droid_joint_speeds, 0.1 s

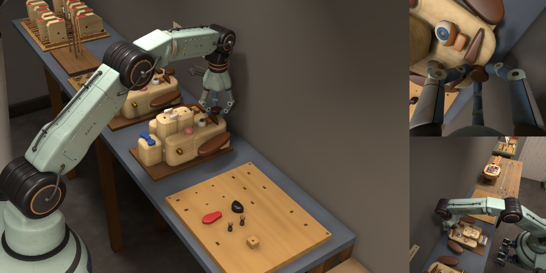R joints -22 42 53 -2 78 14, 581 239 103, -1 1 -100, 99 15 -1, 32, tips 0 -24 146, 21 13 146, -21 12 146. Torso joints 275. Base. Camera -16 -933 957, 35 73 -59, 91 -42 2

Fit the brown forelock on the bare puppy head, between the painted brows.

[-0.01, 0.02, -0.06, 0.00, 0.04, 0.01, 0.75, 0.000, 0.000, 0.000, 0.000, 0.000, 0.000, 0.000, 0.000, 0.000, 0.000, 0.000, 0.000, 0.00]
